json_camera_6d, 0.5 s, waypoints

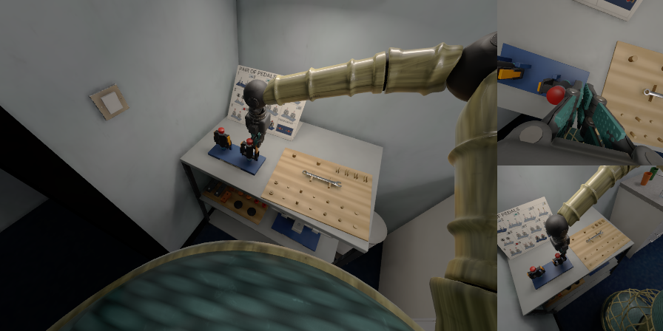R 42 -105 777, 7 52 85, 88 36 -29, 4. Camera 684, 0 -65 -76
{"arm": {"position": [0.042, -0.105, 0.777], "rotation": [0.463, -0.775, 0.429, 0.884, 0.365, -0.294], "gripper": 0.004}}

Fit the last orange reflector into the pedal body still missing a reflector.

{"arm": {"position": [0.044, -0.107, 0.784], "rotation": [0.470, -0.693, 0.547, 0.883, 0.366, -0.295], "gripper": 0.000}}
